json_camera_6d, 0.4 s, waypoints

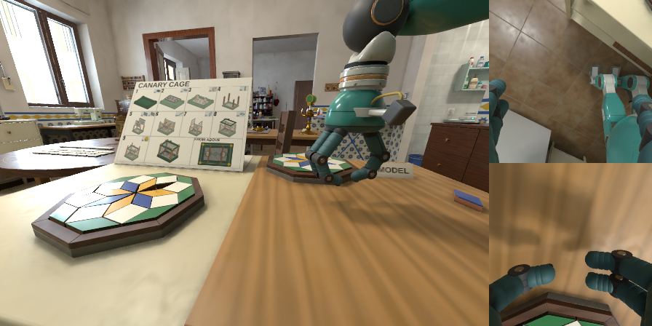R 172 33 303, -1 96 28, -99 3 -13, 27, tips 0 -23 129, 12 21 131, -12 21 131. L -401 -100 -51, 1 96 27, 95 -9 31, 126, tips 0 75 145, 12 -74 147, -12 -74 147. Base. Head -19 16. Camera 158, 0 -96 -27
{"right": {"position": [0.172, 0.033, 0.303], "rotation": [0.129, 0.279, -0.951, -0.992, 0.027, -0.127], "gripper": 0.027, "thumb": [0.000, -0.023, 0.129], "index": [0.012, 0.021, 0.131], "middle": [-0.012, 0.021, 0.131]}, "left": {"position": [-0.401, -0.100, -0.051], "rotation": [-0.320, -0.257, 0.912, 0.947, -0.093, 0.306], "gripper": 0.126, "thumb": [0.000, 0.075, 0.145], "index": [0.012, -0.074, 0.147], "middle": [-0.012, -0.074, 0.147]}, "base": [0.000, 0.000, 0.000], "head": [-0.325, 0.278]}

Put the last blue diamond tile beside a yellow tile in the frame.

{"right": {"position": [0.336, 0.039, 0.291], "rotation": [0.021, 0.281, -0.959, -1.000, -0.005, -0.023], "gripper": 0.027, "thumb": [0.000, -0.022, 0.130], "index": [0.012, 0.021, 0.131], "middle": [-0.012, 0.021, 0.131]}, "left": {"position": [-0.401, -0.100, -0.051], "rotation": [-0.320, -0.257, 0.912, 0.947, -0.092, 0.307], "gripper": 0.126, "thumb": [0.000, 0.075, 0.145], "index": [0.012, -0.074, 0.147], "middle": [-0.012, -0.074, 0.147]}, "base": [0.000, 0.000, 0.000], "head": [-0.323, 0.278]}
